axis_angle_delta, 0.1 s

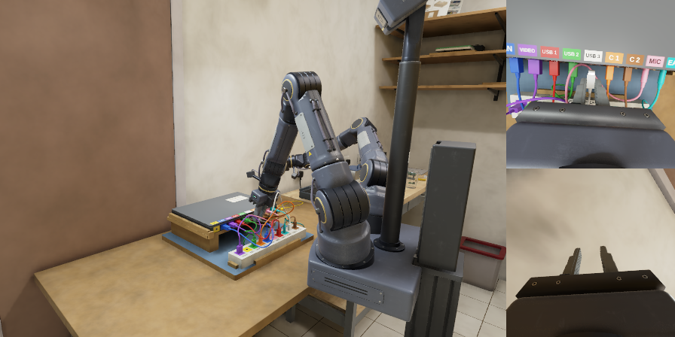R 663 -396 225, 88 47 -12, -29 71 64, 36. L 435 16 109, 31 -5 -95, -16 -99 -1, 15. Base. Camera -185 984 543, 54 -81 -21, -83 -56 2

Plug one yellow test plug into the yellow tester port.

right position: -1.6 -0.8 -2.7; rotation: -0.74 -0.32 0.60 19.4
left gripper: 0.0
